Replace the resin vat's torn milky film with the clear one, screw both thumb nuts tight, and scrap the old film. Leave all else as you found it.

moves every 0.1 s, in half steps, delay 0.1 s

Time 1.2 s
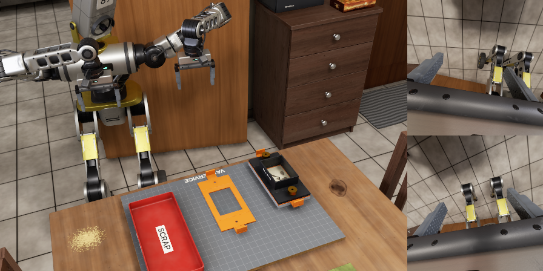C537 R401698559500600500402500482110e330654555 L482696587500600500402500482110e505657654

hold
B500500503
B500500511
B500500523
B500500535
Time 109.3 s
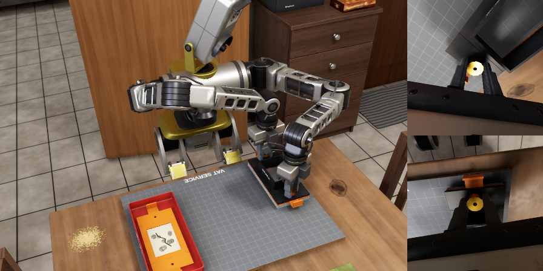C537 R539731524500600500594500535027e473653505 L554731482500600500574500568027e595684541

R500500500500612500500 L500500500500612500500
R500500500500614500500 L500500500500612500500
R500500500500606500500 L500500500500606500500e498498498
R500500500500568500500 L500500500500570500500
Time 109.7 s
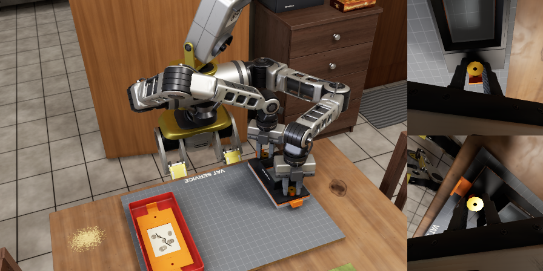C537 R539731524500600500589500455027e474647510 L554731482500600500600500492027e595685541

R500500500500526500500
R498500500
hold
R498500500500504500514 L502500500500504500514
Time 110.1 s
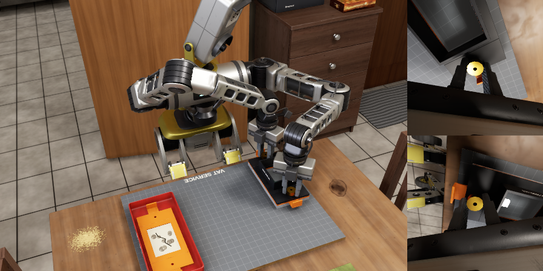C537 R539731524500600500573500431026e475645513 L554731482500600500593500463026e595685541

hold
hold
hold
R500496500 L500496500
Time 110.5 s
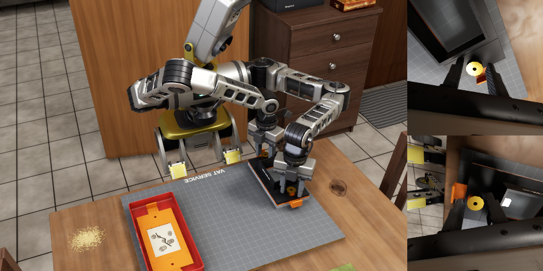C537 R539731524500600500572500430040e475645513 L554731482500600500592500462040e595685541

R500474500 L500472500
R498446500500498500506 L502444502500500500506
R484420499 L511422509
R468410499500500500516 L526410518500500500517
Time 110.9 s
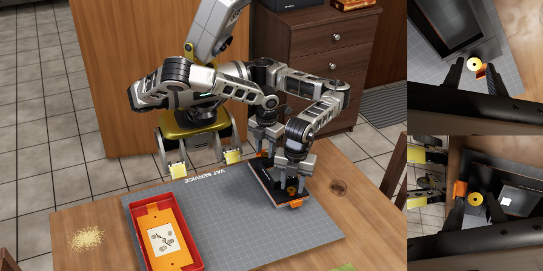C537 R539725524500600500572500430046e473643514 L554725482500600500592500462045e594682541

R442418499 L547418532e525462534
R426434497500500502508 L562434542500500500508e534470545
R432452498 L557452537e530482541
R450466499 L542466528e521478534
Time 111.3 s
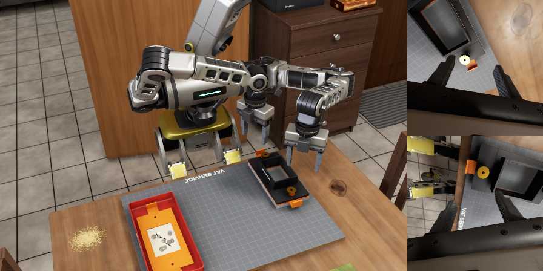C537 R528708524500600500572500430070e458634514 L563708488500600500592500462070e599675547

R472482499 L523482514e510484519
L508494505
hold
hold
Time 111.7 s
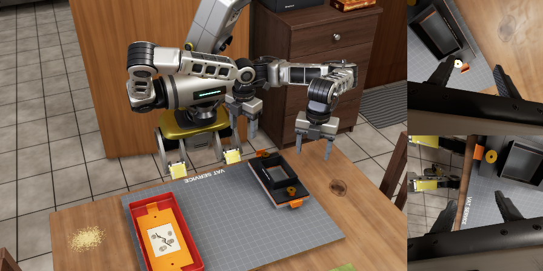C537 R521703524500600500572500430070e451632514 L569703492500600500592500462070e602672552

hold
hold
hold
hold
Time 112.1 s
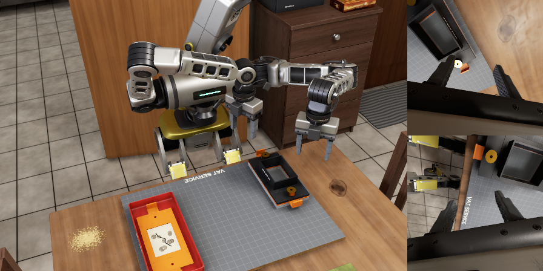C537 R521704523500600500572500430070e451632514 L569703492500600500592500462070e602672552

hold
hold
hold
